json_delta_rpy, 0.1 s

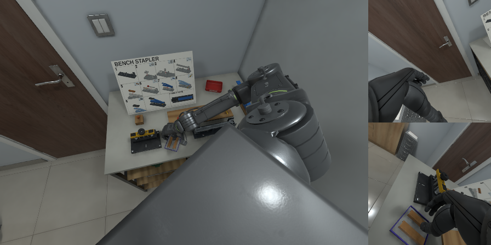R 381 -210 54, -2 -1 -100, 84 54 -2, 22, tips 12 22 105, 20 57 105, 5 57 105, -8 34 55, -18 33 50. L 462 339 447, 0 0 -100, -100 0 0, 81, tips 13 10 103, 18 -89 104, 3 -90 105, -11 -90 102, -24 -88 86. Base. Camera 103 -46 720, 38 -36 -85, -68 -73 0

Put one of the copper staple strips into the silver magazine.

{"right": {"position": {"x": -0.6, "y": 0.1, "z": -0.7}}}
